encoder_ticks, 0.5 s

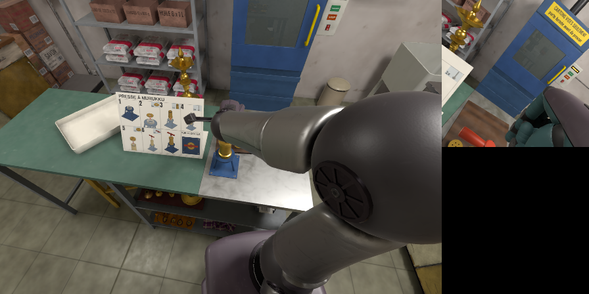R joints -51 4 -32 125 90 -24 -69, 513 73 317, 32 -7 -94, 92 -22 33, 0, tips 22 44 80, 17 47 124, 6 43 75, -10 40 66, -22 38 59. Torso joints 791. Base. Head -6 52. Camera 16 146 810, 61 -7 -79, -10 -99 0
1471,2096,1678,3474,3073,1770,1264,0,22,44,80,17,47,124,6,43,75,-10,40,66,-22,38,59,791,0,0,2048,1979,2639

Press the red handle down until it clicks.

1457,2042,1694,3477,3154,1728,1166,0,22,44,80,17,47,125,6,43,75,-10,40,67,-22,38,59,791,0,0,2048,1980,2639
